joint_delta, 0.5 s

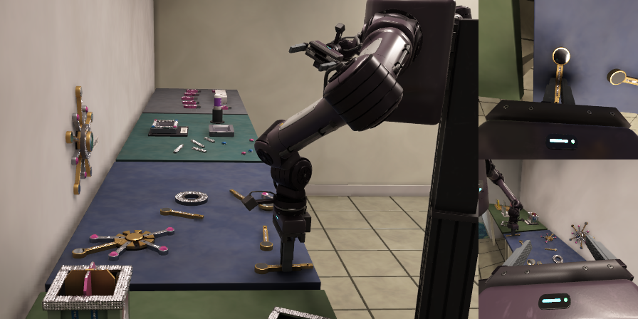R joints 79 128 -96 121 -2 72 -131, 329 -345 398, 40 91 -7, 85 -35 39, 110. L joints 9 81 -53 128 -58 -33 -32, 237 295 16, 0 0 -100, 41 -91 0, 10. Torso joints 804. Base. Camera 36 1344 539, 28 -92 -27, -96 -29 3

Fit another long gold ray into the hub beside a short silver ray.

L525519523537448524538490 B500500500
